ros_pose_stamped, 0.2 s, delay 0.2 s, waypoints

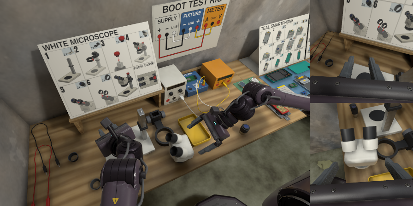R 404 123 128, 10 71 -70, 99 -14 0, 110. L 521 441 226, 84 22 -50, 26 -97 0, 34. Base. Camera 151 399 762, 60 -23 -77, -38 -92 -1
right_pose: {position: {x: 0.4037, y: 0.1231, z: 0.1278}, orientation: {x: -0.696, y: -0.604, z: -0.292, w: 0.257}}
right_gripper: {position: 0.1099}
left_pose: {position: {x: 0.5207, y: 0.4412, z: 0.2259}, orientation: {x: -0.858, y: -0.112, z: -0.497, w: 0.065}}
left_gripper: {position: 0.0343}
base: {forward: 0.0000, left: 0.0000, turn_left: 0.000}

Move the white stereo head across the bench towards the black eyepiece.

right_pose: {position: {x: 0.4067, y: 0.1450, z: 0.1088}, orientation: {x: -0.696, y: -0.603, z: -0.292, w: 0.257}}
left_pose: {position: {x: 0.5208, y: 0.4407, z: 0.2261}, orientation: {x: -0.858, y: -0.112, z: -0.497, w: 0.065}}
base: {forward: 0.0001, left: -0.0001, turn_left: 0.000}
